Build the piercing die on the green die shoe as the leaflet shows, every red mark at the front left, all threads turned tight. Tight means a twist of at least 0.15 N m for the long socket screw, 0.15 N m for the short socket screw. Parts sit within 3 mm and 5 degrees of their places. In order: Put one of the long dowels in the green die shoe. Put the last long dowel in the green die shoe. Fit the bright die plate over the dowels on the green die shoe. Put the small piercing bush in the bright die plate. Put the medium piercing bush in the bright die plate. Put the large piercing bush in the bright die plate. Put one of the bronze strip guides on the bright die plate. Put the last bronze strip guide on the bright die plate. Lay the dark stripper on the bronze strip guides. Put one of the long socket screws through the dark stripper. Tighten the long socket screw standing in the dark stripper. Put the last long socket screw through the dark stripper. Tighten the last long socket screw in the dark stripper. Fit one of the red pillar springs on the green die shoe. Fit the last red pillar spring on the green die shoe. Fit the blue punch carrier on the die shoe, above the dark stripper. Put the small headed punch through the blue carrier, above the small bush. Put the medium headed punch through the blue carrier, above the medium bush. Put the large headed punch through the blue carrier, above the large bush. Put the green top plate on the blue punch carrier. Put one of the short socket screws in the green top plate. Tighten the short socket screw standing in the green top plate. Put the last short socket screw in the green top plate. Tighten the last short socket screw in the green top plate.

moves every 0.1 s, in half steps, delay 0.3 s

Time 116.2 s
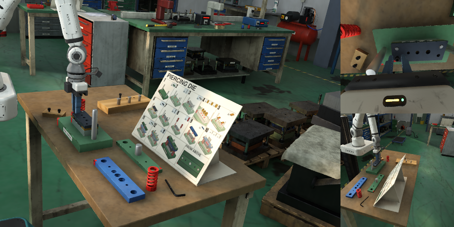C521 R421641586500600500574500433021e392493580

R500500500500380500500
R500500500500380500500
R500500500500380500500
R500500500498380500500
R500500500498380500500
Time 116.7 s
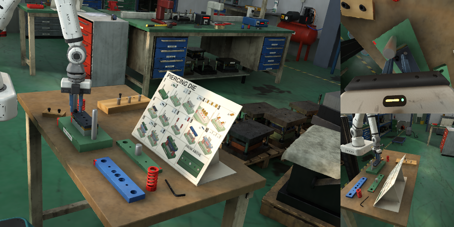C521 R421640586500600500593500537021e391493580

R500500500500380500500
R500500500500380500500
R500498498500380500500
R500498500500380500500
R500500500498380500500
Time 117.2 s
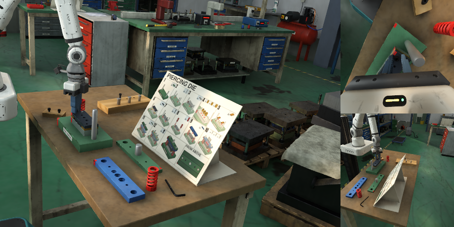C521 R421640586500600500507500600021e391493580

R500500500498380500500
R500500500500380500500
R500500500500380500500
R500500500498380500500
R500500500498380500500
